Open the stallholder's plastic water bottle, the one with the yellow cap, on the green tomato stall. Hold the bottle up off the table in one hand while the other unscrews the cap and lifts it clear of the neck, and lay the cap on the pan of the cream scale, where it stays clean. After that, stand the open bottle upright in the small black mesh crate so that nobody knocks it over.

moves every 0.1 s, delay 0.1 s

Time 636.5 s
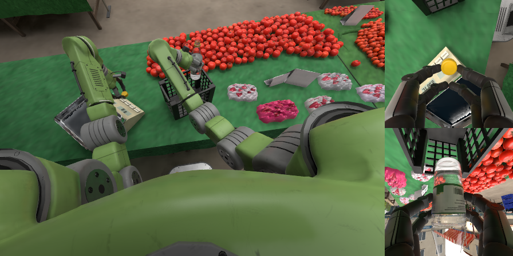C569 R506628393558565549436500577052t518466646i518533646m482532646r482466646e512610302 L403642352501600501514501401025t518521647i518479647m482492642r482508642e432595281

R501498498500499501500i501451476m501452477r501550477 L453514475499500501500t500489496i500516494m500502499r500498499
R501498499i501451476m501452477r501550477 L453514473t500486495i500520493m500505498r500495498
Ri501451476m501452477r501550477 L454514471t500488496i500518494m500503499r500497499
Ri501451476m501452476r501550477 L456513471t500489496i500516494m500501500r500499500
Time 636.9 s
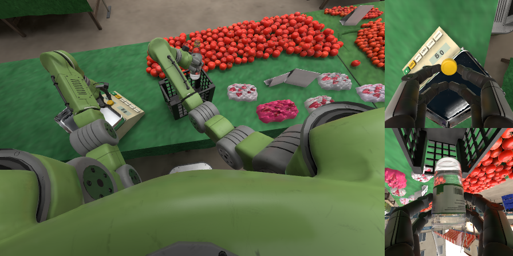C569 R505628394557565549435499576052t518466646i518533646m482532646r482466646e512611303 L383648342501600500514500401025t518520646i518479647m482493642r482507642e424597278

Ri501451476m501452476r501550477 L460515471t500488496i500518494m500502499r500498499
Ri501451476m501452476r501550477 L466519474t500485495i500521492m500506498r500495498
Ri501451476m501452477r501550477 L475524480t500488496i500518494m500503499r500498499
Ri501451476m501452477r501550477 L485528488499500501500t500486495i500521492m500505498r500495498
